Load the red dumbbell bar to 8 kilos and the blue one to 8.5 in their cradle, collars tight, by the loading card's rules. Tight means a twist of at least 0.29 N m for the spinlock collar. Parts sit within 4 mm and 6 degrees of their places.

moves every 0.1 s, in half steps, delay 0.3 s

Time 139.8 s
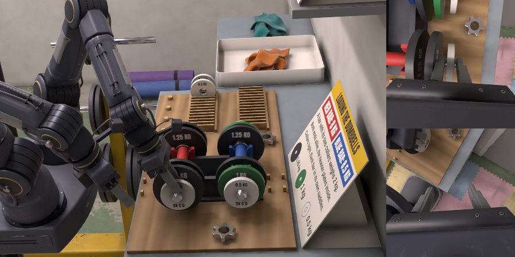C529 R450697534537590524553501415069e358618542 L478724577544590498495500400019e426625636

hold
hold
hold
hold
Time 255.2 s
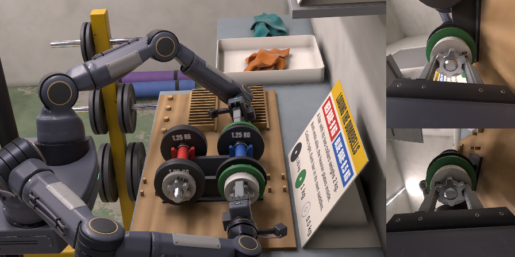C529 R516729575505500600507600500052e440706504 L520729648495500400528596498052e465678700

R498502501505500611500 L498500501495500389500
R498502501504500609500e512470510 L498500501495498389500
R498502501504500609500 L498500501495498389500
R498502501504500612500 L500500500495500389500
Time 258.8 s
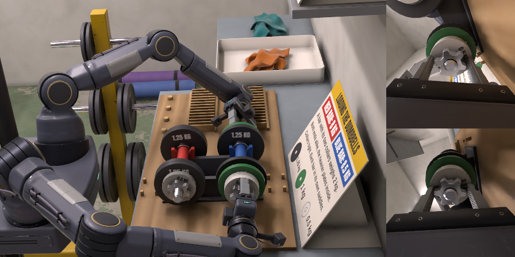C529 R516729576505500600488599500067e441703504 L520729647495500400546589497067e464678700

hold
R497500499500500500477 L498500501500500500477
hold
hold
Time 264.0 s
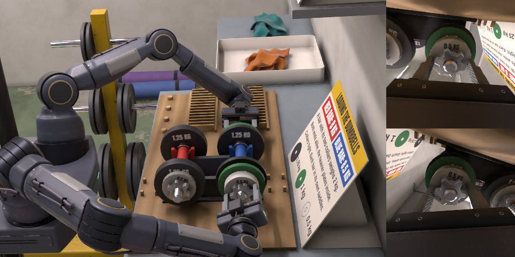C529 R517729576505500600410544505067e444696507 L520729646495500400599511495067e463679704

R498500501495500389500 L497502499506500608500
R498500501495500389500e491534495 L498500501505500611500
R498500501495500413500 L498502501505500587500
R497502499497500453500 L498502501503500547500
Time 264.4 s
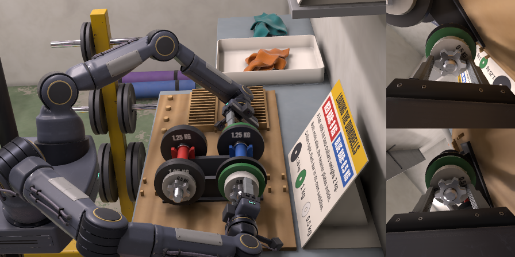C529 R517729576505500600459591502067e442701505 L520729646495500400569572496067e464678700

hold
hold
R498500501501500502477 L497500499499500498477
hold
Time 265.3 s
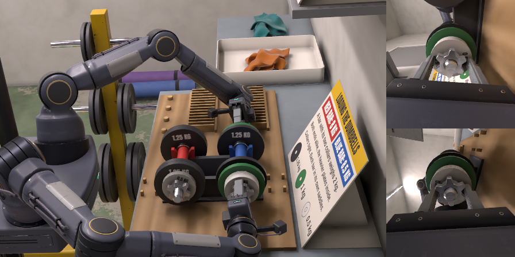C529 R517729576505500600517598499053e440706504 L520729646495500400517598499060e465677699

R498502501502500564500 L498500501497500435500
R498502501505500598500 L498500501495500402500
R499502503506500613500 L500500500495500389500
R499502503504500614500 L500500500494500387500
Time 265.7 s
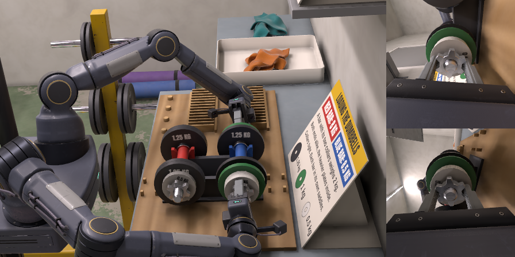C529 R517729576505500600513599499052e440706504 L520729646495500400522598499052e465677699

R498502501505500611500 L498500501494500387500e496500506
R498502501504500609500 L498500501495500389500
R498502501505500611500 L498500501494500387500
R498502501505500611500e510474511 L498500501495500389500
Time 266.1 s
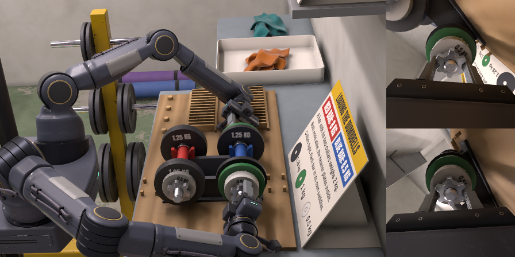C529 R517729577505500600443582503052e442699505 L520729646495500400581558496052e464678702

R498502501504500609500 L498500501493500390500
R499502503504500609500 L498500501493500390500
R499502503504500612500 L500500500494500387500
R498502501504500612500 L500500500494500387500
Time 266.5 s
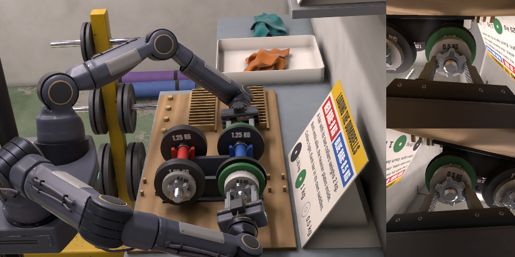C529 R517729577505500600402518505052e444694507 L520729646495500400598483495052e463679704

R498502501505500611500 L498500501493500390500
R498502501504500612500 L498500501495500389500
R496502502504500614500e511482513 L498500501494500387500
R498502501504500589515 L498500501494500411515
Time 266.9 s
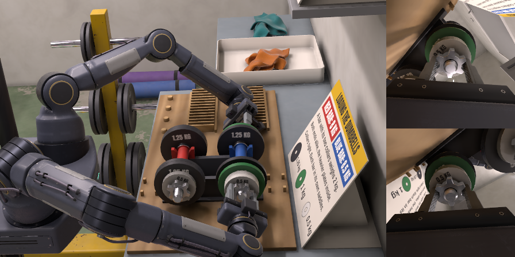C529 R517729577505500600412452504052e447689510 L520729646495500400566425496052e462681707

R498502501501500547500 L498500501497500453500
R498502501500500513500 L498500501499500485500
hold
hold
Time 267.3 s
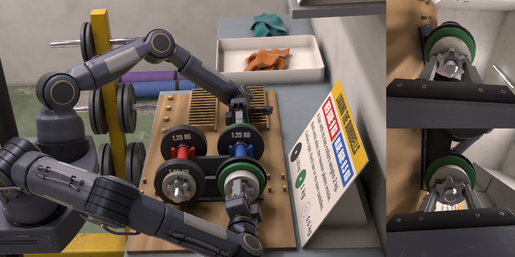C529 R517729577505500600477403501052e448686513 L520729646495500400489401501052e460683710

hold
R498500501499498476500 L497502499501500524500
R498500501496498433500 L497502499503500565500
R498502501495500402500 L497502499505500596500e508484480
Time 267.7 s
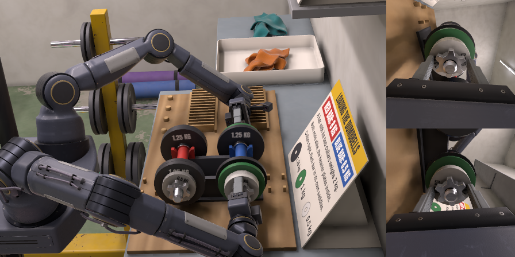C529 R517729577505500600483401501067e449686513 L520728646495500400483402501067e460683710

R497502499494500392500 L500500500506500608500
R497502499495500389500 L499500498505500611500
R497500499495500389500 L498502501505500611500
R497502499496500391500 L497502499504500609500
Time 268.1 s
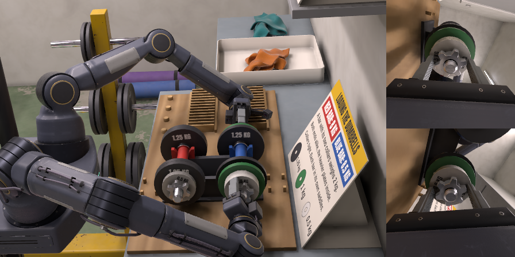C529 R517729577505500600455411502067e448687512 L520729646495500400512401500067e461682709

R498502501496500391500 L498500501506500608500
R498502501495500389500e488528486 L497500499505500611500
R497500499494500387500 L498500501506500613500
R497500499494500387500 L497502499505500611500
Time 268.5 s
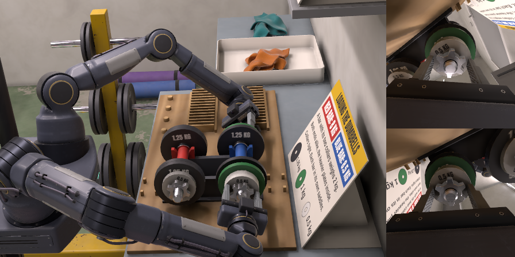C529 R517729577505500600403478505067e446691509 L520729646495500400584446496067e463680705

R498500501495500389500 L498502501505500611500
R498502501494500392500 L497502499504500609500
R498502501495500389500 L498500501505500611500
R498500501495498389500 L497500499507500610500
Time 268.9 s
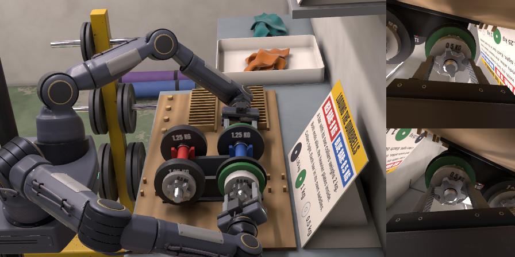C529 R517729577505500600411545504067e443697506 L520729646495500400599512495067e464679703

R497500499495500389500e491532495 L498500501505500611500e506490479
R497500499495500413500 L499502498505500587500
R498502501497500457500 L500502500501500544500
R498500501498500487500 L498500501
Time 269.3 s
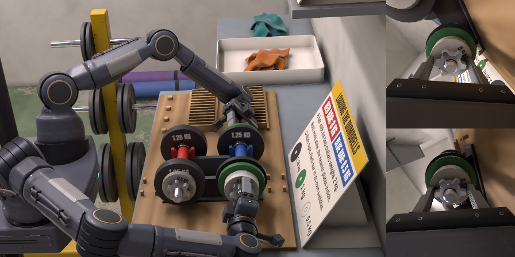C529 R517729577505500600479598501067e441703505 L520729646495500400554584497067e464678700

L496502502500500500500
R497500499500500500477 L498500501500500500477
hold
R498502501
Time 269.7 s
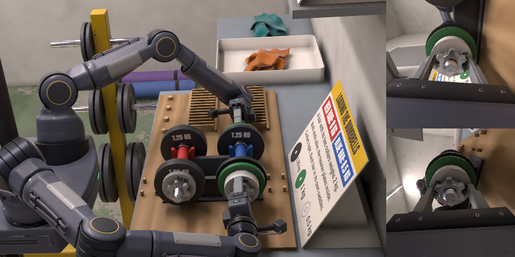C529 R517729577505500600518598499067e440706504 L520729646495499400517599499067e465677698

L497502499
hold
hold
R498502501
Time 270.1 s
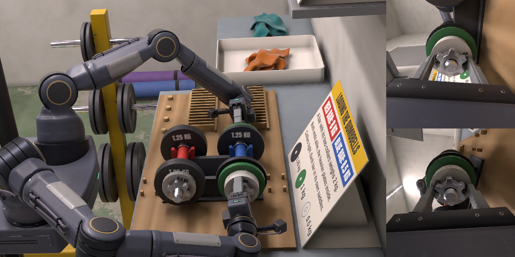C529 R517729577505500600518598499064e440706504 L520729646495499400517599499067e465677698

hold
R498502501501500524500 L498500501499500476500
R498502501503500565500 L498500501497500435500
R498502501505500598500 L499500498496500402500
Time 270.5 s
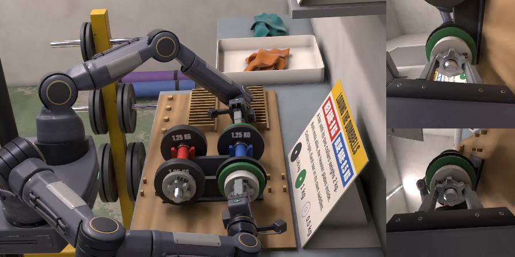C529 R517729577505500600518598499052e440706504 L520729646495499400517599499052e465677698

R498502501504500609500 L499500498495500389500
R498502501505500611500 L499500498495500389490
R499502503505500611500e512470510 L499500498495498389500
R499502503504500614500 L498500501494498387500
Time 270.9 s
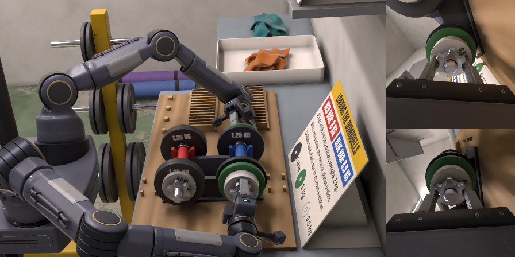C529 R517729577505500600470595501052e441703505 L520729646495500400561579496052e465678699

R499502503504500614500 L499500498494498387500
R498502501505500611500 L499500498495498389500
R498502501504500612500 L499500498494498387500
R498502501505500611500e511476513 L499500498494498387500e497500508
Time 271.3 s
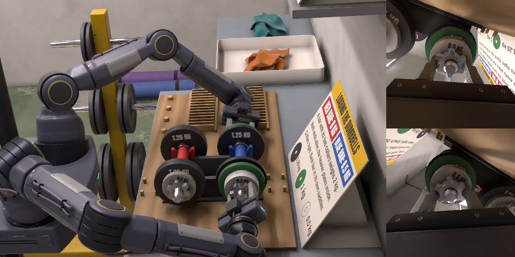C529 R517729577505500600416555504052e443697506 L520729645494500400597523494052e464679702

R498502501504500609500 L499500498495498389500
R498502501504500609500 L499500498493498390500
R498502501504500612500 L499500498492498388500
R499502503505498611500 L500500500493498390500
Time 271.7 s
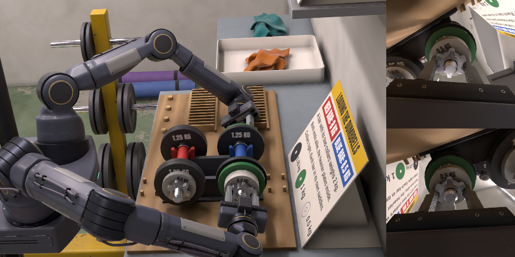C529 R517729578505500600402479505052e446692509 L520729645494500400585447495052e463680705

R499502503504498612500 L499500498494498387500
R498502501503498588490 L498500501494498411500
R498502501501500544500 L498500501496500455500
R498502501500500513500
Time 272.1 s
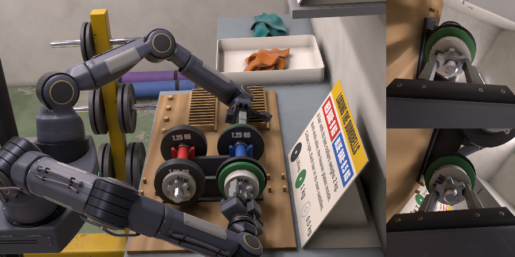C529 R517729578505500600445416503052e448687512 L520729645494500400523403498052e461681708

L498500501499500498500
hold
hold
hold
R498502501500500500515 L498500501500500500515
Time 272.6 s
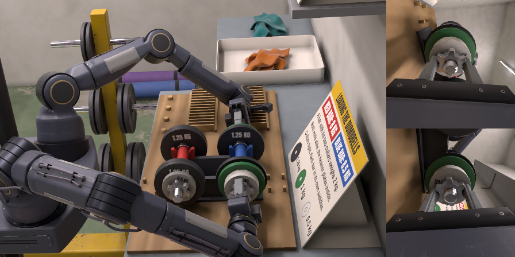C529 R517729578505500600482402501052e449685514 L520729645495500400483401501052e461683709

hold
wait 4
R497500499498500477500 L497502499500500522500
R497500499495498436500e490508489 L497502499502500564500
R497500499495498402500 L499502498505500598500
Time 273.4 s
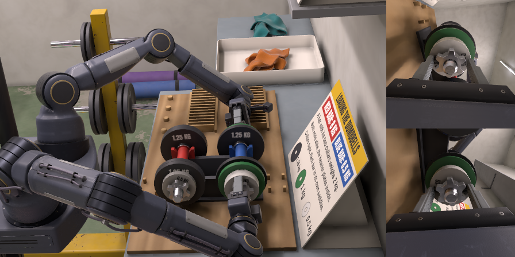C529 R517729578505500600483402501067e449685514 L520729645495500400483401501067e461682710

R498502501495500389500 L499502498507500610500
R498502501495500389500 L498502501505500611500
R498502501494500387500 L496500502505500611500
R497500499495500389500 L498500501505500611500
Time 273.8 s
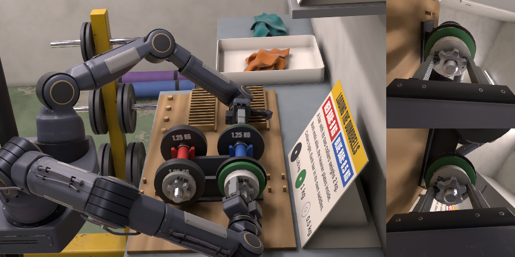C529 R517729578505501600447415503067e448687512 L520729645495500400521402499067e461682708

R497500499496500386500 L499500498506500613500
R498500501495498389500e489528487 L497502499505500611500
R498502501495498389500 L497502499505500611500
R498502501494500387500 L498500501506500613500
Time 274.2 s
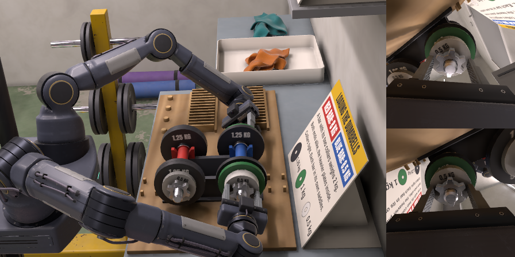C529 R517729578505500600403478505067e446691509 L520729645495500400584446496067e463680705

R497502499495500389500 L498500501506500608500e507488479
R498500501495500389500 L498500501507500610500
R497500499496500391500 L497502499505500611500
R498500501495500389500 L497502499505500611500
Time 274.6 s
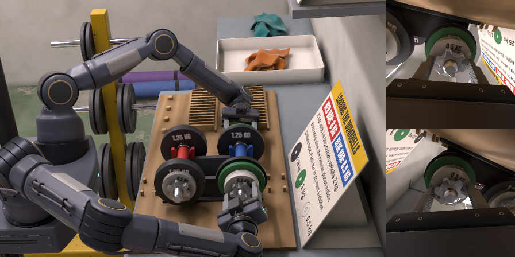C529 R517729578505500600411545504067e443697507 L520729645495500400599512495067e464679702

R498502501495500389500 L498502501505500611500
R498502501494500411500 L500500500506500589500
R498502501497500453500 L498502501503500547500
hold
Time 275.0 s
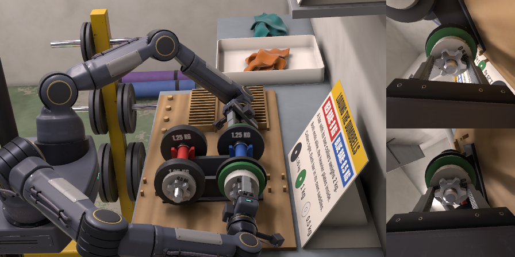C529 R517729578505500600478597501067e441703505 L520729645495500400554584497067e465677699

L498500501
R497500499500500500477 L498500501499500498477
hold
L497502499500500500500
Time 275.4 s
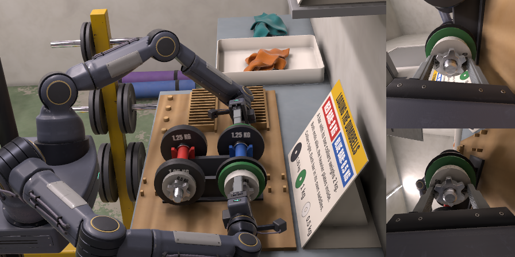C529 R517729578505500600518598499067e440705504 L520729645495500400517599499067e465677698

hold
hold
R498502501
hold
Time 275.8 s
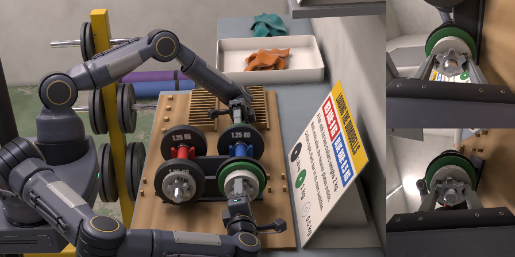C529 R517729578505500600518598499053e440705504 L520729645495500400517599499058e465677698

hold
R498502501501500524500 L498500501499500476500
R498502501503500565500e506484504 L498500501497500435500
R499502503504500598500 L498500501495500402500
R499502503505500611500 L498500501495500389500
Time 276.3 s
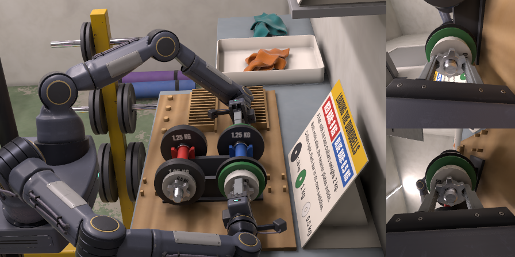C529 R517729578505500600517599499052e440705504 L520729645495500400518598499052e465677698

R499502503506500613500 L498500501494500387500
R498502501506500613500 L498500501495500389500e495500512
R496502502504500614500 L498500501495500389500
R496502502504500614500 L500500500494500387500
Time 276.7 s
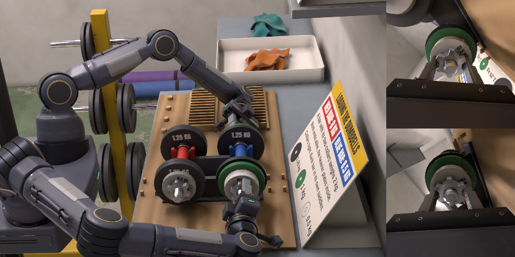C529 R517729578505500600453588502052e442701505 L520729645495500400575566496052e465678700

R497502504505500611500 L498500501494500387500
R497502504504500609500 L498500501493500390500e497504508
R499502503505500611500 L498500501493500390500
R498502501505500611500e513480514 L498500501495500389500
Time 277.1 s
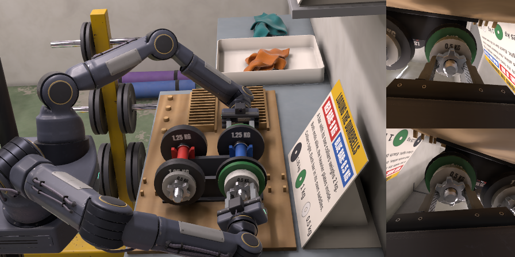C529 R517729578505500600404528505052e444695507 L520729645495500400600494495052e463679703

R498502501504500614500 L500500500493500385500
R498502501504500612500 L498500501494500387500
R497502504505498611500 L498500501494500387500
R497502504504498612500 L498500501494500387500
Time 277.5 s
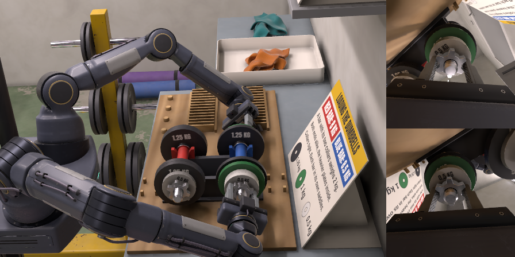C529 R517729578505500600412452505052e446690510 L520729644495500400566425496052e463680705

R498502501503498588515 L498500501495500413515
R498502501501498548500 L498500501497500453500
hold
hold
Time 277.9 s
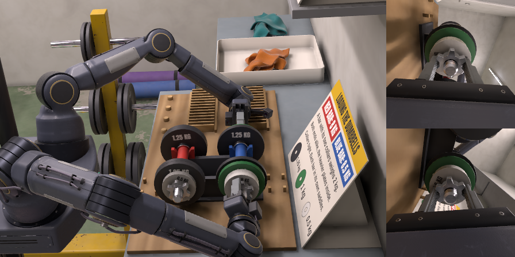C529 R517729579505500600471404502052e449686513 L520729644495500400495400500052e461682708

hold
hold
R496500502498500479500 L497502499502500521500
R496500502498500441500 L497502499504500558500
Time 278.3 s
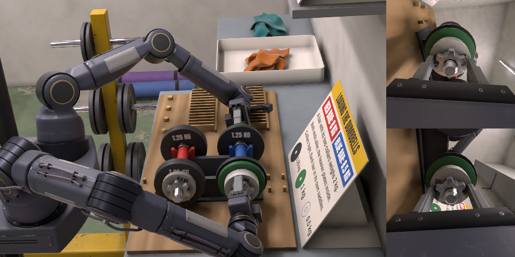C529 R517729579505500600483401501067e449685514 L520729644495500400483402501067e461682709

R497500499496500411500e491514487 L497500499505500587500
R499502498495500400500 L497502499504500598500
R498502501494500401500 L500500500504500598500
R498502501495500402500 L500500500505500598500
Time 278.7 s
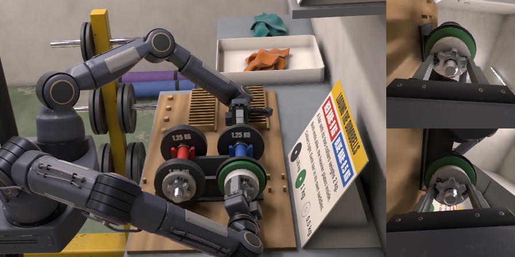C529 R517729579505500600459409502067e449685514 L520729644495500400508400499067e461682709

R497500499496500402500e488520486 L497500499505500598500
R497500499496500402500 L497502499505500598500
R497502499495500402500 L498502501505500598500
R498502501494500401500 L498502501504500598500e507490479
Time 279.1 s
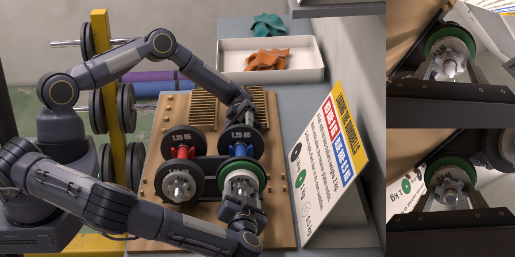C529 R517729579505500600409458505067e447689511 L520729644495500400571429496067e462680706

R498500501495500402500 L498502501505500598500
R498500501495498400500 L497500499505500600500
R497500499495500422500 L498500501505500578500
R498502501498500459500 L498502501502500541500
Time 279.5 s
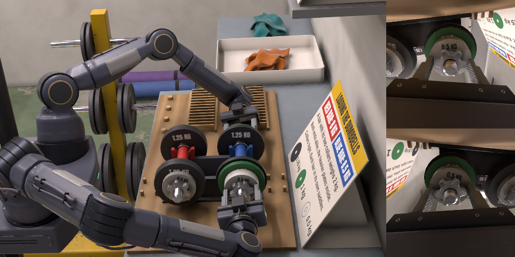C529 R517729579505500600404526505067e445693508 L520729644495500400599491495067e463679703

R498500501
hold
hold
R499502498499500498500 L496500502500500500500
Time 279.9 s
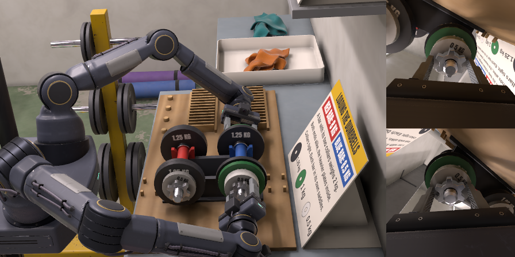C529 R517729579505500600424565504067e443697506 L520729644495500400594535495067e464678701

R501502497501500497477 L496500502499500503477
R499502498501500497500 L496500502
hold
hold
hold
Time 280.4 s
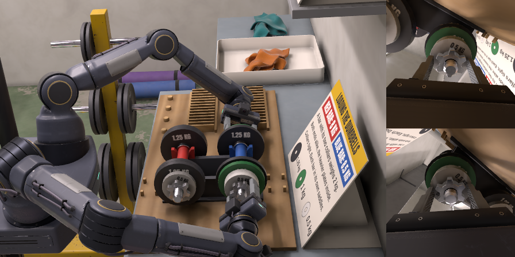C529 R517729578505501600424565503067e444697507 L520729644495500400594535495067e464678701

L498500501500500500500
R500500500501500506500 L498500501499500494500
R500500500501500539500 L497500499499500461500
R500500500503500574500e507480505 L497500499496500424500
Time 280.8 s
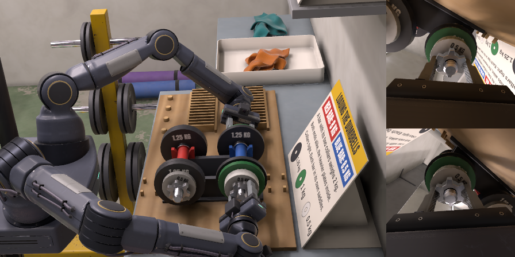C529 R517729578505500600425566504054e444697507 L520729645495500400593536495052e464678701

R500500500505500596500 L497500499495500404500
R500500500504500598500 L497500499495500402500
R500500500504500603500 L497500499495500400500
R500500500503500597500 L497500499495500407500
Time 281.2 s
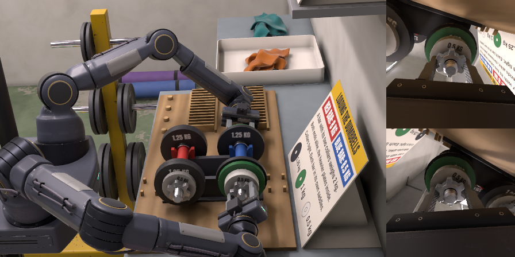C529 R517729578505500600410544504053e444696507 L520729644495500400599510495052e464678702

R502500499501500562500 L497500499497500439500
R502500499500500527500 L498500501498500474500
hold
hold
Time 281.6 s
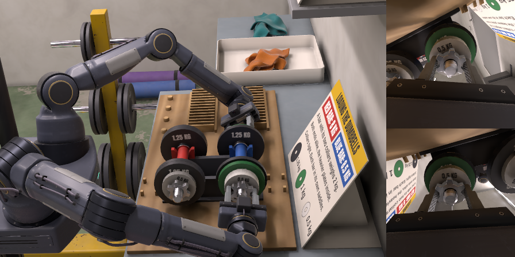C529 R517729579505500600401485505053e446691509 L520729644495500400588452496052e463679705

hold
hold
L498500501500500500490
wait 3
L499498503
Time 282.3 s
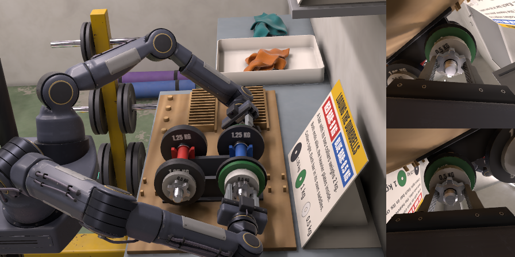C529 R517729579505500600406466504053e447690510 L520729644495500400577436496052e463680705

hold
hold
R500500500500500504500 L499498503499500494500
R500500500501500511500 L499498503498500487500
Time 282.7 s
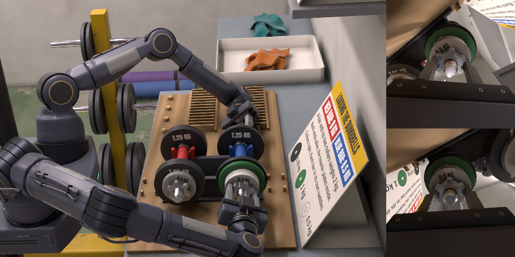C529 R517729578505500600406466504053e447690510 L520729644495500400577436496052e462680705

R501500502500500513500 L499498503499500485500
R501500502500500513500 L499498503499500485500
R501500502501500515500 L499498503499500485500
R500500500501500515500 L499498503499500485500
R500500500501500515500 L499498503499500485500
